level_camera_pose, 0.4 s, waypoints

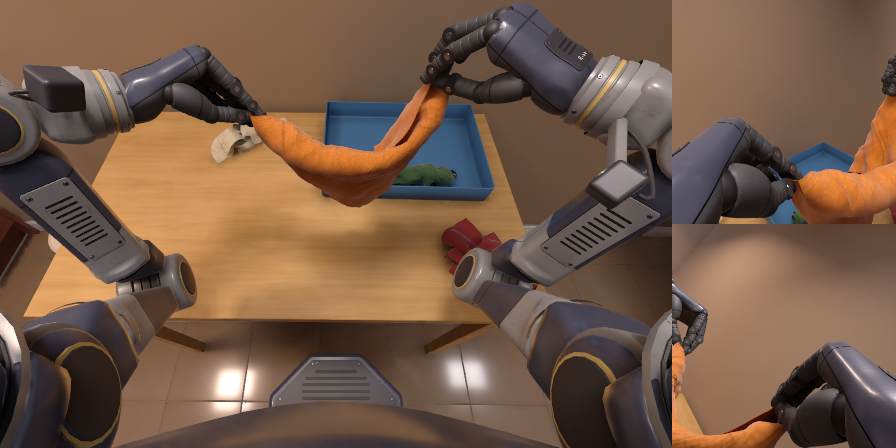R 116 215 316, -59 64 49, -49 -77 41, 0, tips 13 49 120, 19 54 125, 4 54 125, -13 49 122, -27 51 109. L -111 266 315, 67 74 11, -29 40 -87, 0, tips 16 -48 123, 25 -52 126, 3 -45 124, -12 -46 122, -28 -49 110. Base. Head 0 60. Camera 1521, 0 87 50, 100 0 0
R529554329441564549451423541000t500500500i500500500m500500500r500500500l500500500 L472566329567574511471540413000t500500500i500500500m500500500r500500500l500500500 B500500500 E500500

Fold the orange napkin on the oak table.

R529555329441565549450424541000t505516492i500484493m500494497 L471565329566574513469542415000t503476487i494517492m502506496
